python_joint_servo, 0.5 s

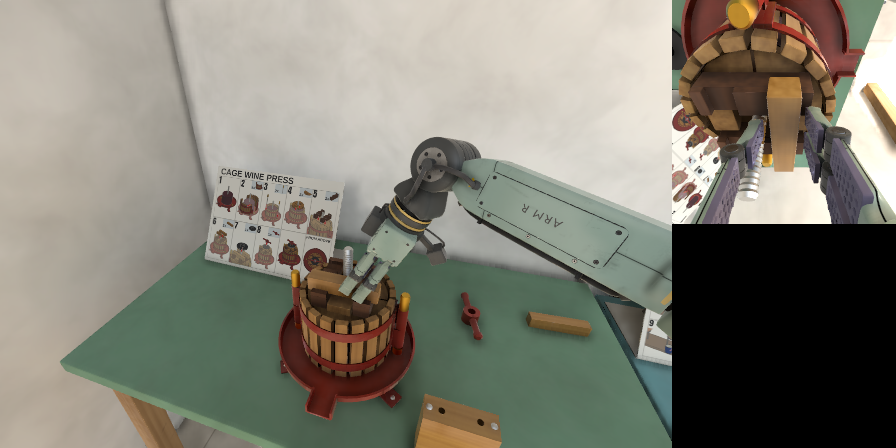R joints 58 111 -74 109 -51 75 145, 660 117 253, 1 44 -90, -100 1 0, 39. Torso joints 612. Base. Camera 242 27 615, 82 26 -51, 30 -95 0
arm.servo_j([1.019, 1.931, -1.300, 1.909, -0.882, 1.312, 2.532])
arm.gripper.move(0.039)
torso.move(0.612)
base.move(0.000, 0.000, 0.000)

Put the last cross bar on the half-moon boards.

arm.servo_j([1.053, 1.956, -1.229, 1.853, -0.824, 1.401, 2.503])
